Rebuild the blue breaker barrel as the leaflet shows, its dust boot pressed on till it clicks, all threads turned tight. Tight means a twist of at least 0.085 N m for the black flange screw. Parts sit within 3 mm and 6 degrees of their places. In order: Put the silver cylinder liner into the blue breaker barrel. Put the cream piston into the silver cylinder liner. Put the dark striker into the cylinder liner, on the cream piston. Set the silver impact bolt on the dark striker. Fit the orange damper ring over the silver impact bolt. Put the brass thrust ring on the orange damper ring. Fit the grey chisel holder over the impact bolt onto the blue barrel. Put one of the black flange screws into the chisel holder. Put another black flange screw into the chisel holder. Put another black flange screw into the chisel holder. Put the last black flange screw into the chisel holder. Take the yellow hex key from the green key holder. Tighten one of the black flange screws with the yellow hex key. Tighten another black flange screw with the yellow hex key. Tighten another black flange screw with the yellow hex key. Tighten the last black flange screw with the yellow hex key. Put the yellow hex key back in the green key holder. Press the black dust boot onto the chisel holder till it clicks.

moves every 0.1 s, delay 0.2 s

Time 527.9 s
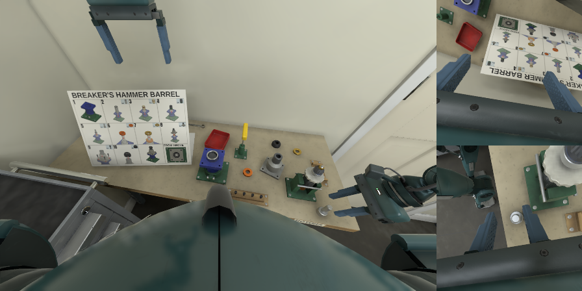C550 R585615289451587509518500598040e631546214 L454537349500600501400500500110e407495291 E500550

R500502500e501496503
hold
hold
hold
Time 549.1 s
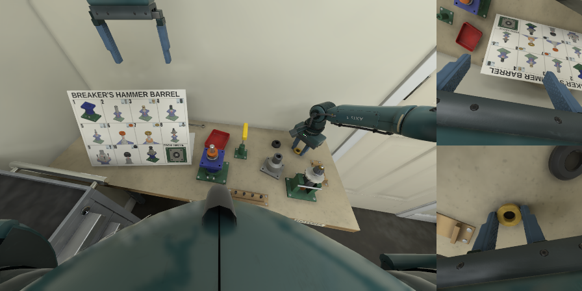C550 R589631356500600500448500586035e611542292 L454537349500600501400500500110e407495291 E500550

R484457496500489500500
R478460495500489500500
R472466493499489500500e499481499
R465470490499489500500
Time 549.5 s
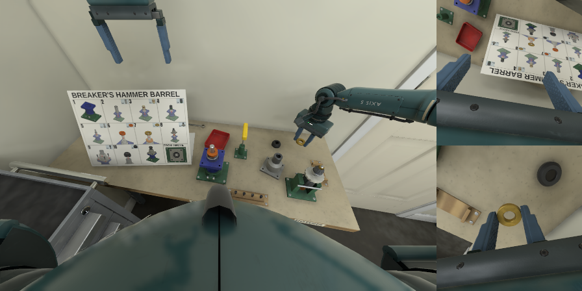C550 R583613354500600501436499577035e613534290 L454537349500600501400500500110e407495291 E500550

R458474489500488500500
R452477487500487500500
R449480486500487500500
R448482486500486500500e481489515
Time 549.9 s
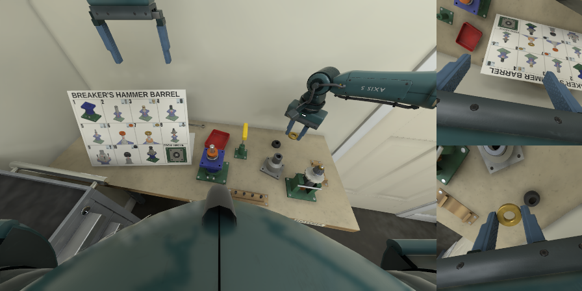C550 R564601348500600500422500562035e611528292 L454537349500600501400500500110e407495291 E500550

R447483486500486500500e478487516
R447483486499486501500e475488517
R447482486499486501500e474489516
R447482486500487500500e471489516
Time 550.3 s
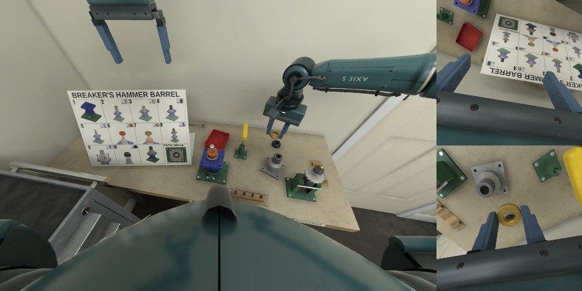C550 R542594342500600500411500545035e602523298 L454537349500600501400500500110e407495291 E500550

R448482486500487500500e467489516
R448482486500486500500
R448483486500486501500
R447484486500486501500
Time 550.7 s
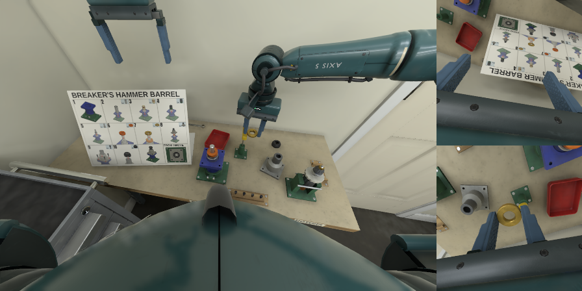C550 R520586336500600500403500526035e588518305 L454537349500600501400500500110e407495291 E500550

R450489487500487500500
R455496488500489500500
R465503491500491501500
R477508494500494501500
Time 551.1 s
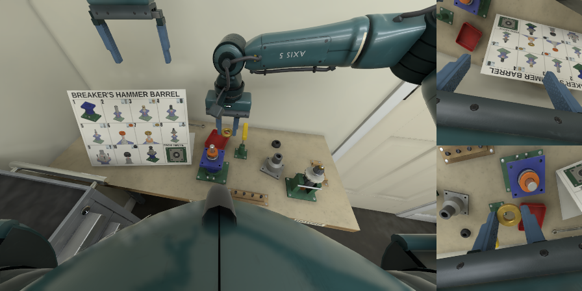C550 R502582331500600500401500510035e572516310 L454537349500600501400500500110e407494291 E500550

R488512497500496500500e488504503
R494515498500496500500e493504502
R498514499500496500500
R500511499
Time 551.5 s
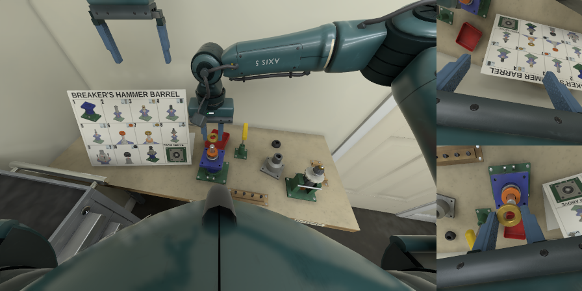C550 R495587330500600500400500502035e566518311 L454537349500600501400500500110e407494291 E500550

R500507500
R500504500
hold
hold
